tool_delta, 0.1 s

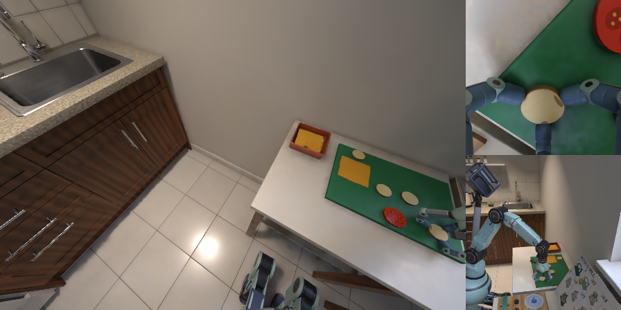R 592 504 74, 1 100 0, 26 0 97, 41, tips 0 -30 132, 24 14 131, -24 14 131. Base. Camera 514, 0 82 57, 100 0 0

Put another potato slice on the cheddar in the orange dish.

R500500498500500500483t500504499i496498499m504497499
